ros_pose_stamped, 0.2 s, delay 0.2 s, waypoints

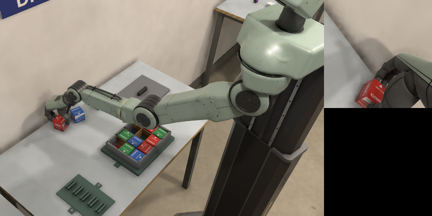R 365 -715 46, -12 -7 -99, 52 -86 0, 48, tips 19 21 149, 31 88 150, 8 88 150, -13 48 79. Base. Camera 755 363 1189, -50 -53 -69, -78 62 9
pose: {position: {x: 0.3647, y: -0.7149, z: 0.0456}, orientation: {x: 0.961, y: 0.267, z: -0.067, w: 0.019}}
gripper: {position: 0.0477}
thumb: {thumb_x: 0.0194, thumb_y: 0.0212, thumb_z: 0.1486}
index: {index_x: 0.0309, index_y: 0.0880, index_z: 0.1499}
middle: {middle_x: 0.0078, middle_y: 0.0879, middle_z: 0.1497}
ring: {ring_x: -0.0134, ring_y: 0.0482, ring_z: 0.0792}
base: {forward: 0.0000, left: 0.0000, turn_left: 0.000}

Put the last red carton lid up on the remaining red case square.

pose: {position: {x: 0.3644, y: -0.7140, z: 0.0542}, orientation: {x: 0.962, y: 0.264, z: -0.067, w: 0.019}}
gripper: {position: 0.0306}
thumb: {thumb_x: 0.0204, thumb_y: 0.0319, thumb_z: 0.1467}
index: {index_x: 0.0306, index_y: 0.0844, index_z: 0.1490}
middle: {middle_x: 0.0082, middle_y: 0.0847, middle_z: 0.1484}
ring: {ring_x: -0.0134, ring_y: 0.0487, ring_z: 0.0757}
base: {forward: 0.0010, left: 0.0000, turn_left: 0.000}
